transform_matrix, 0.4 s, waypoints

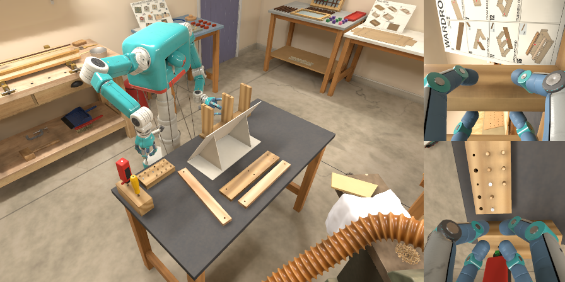R 286 -642 197, -9 4 -99, 31 -95 -7, 20, tips 0 -17 123, 16 0 123, 0 16 123, -16 0 123. L 437 -43 112, 94 -35 1, -24 -67 -71, 53, tips 0 32 123, 31 0 123, 0 -34 123, -34 0 123. Base. Camera 886 -1359 1033, -28 71 -65, 93 37 1
right matrix: 0.946 0.310 -0.095 0.286 0.314 -0.948 0.041 -0.642 -0.077 -0.068 -0.995 0.197; gripper: 0.020; thumb: 0.000 -0.017 0.123; index: 0.016 0.000 0.123; middle: 0.000 0.016 0.123; ring: -0.016 0.000 0.123
left matrix: -0.256 -0.242 0.936 0.437 -0.657 -0.667 -0.352 -0.043 0.709 -0.705 0.011 0.112; gripper: 0.053; thumb: 0.000 0.032 0.123; index: 0.031 0.000 0.123; middle: 0.000 -0.034 0.123; ring: -0.034 0.000 0.123
base: 0.000 0.000 0.000

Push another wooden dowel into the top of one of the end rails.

right matrix: 0.922 0.386 -0.001 0.268 0.386 -0.922 0.007 -0.635 0.002 -0.007 -1.000 0.120; index: 0.017 0.000 0.123; middle: 0.000 0.017 0.124; ring: -0.017 0.000 0.123
left matrix: -0.258 -0.239 0.936 0.405 -0.658 -0.666 -0.352 -0.030 0.707 -0.707 0.015 0.112; gripper: 0.056; thumb: 0.000 0.035 0.123; index: 0.035 0.000 0.124; ring: -0.035 0.000 0.123
base: 0.000 0.000 -0.001
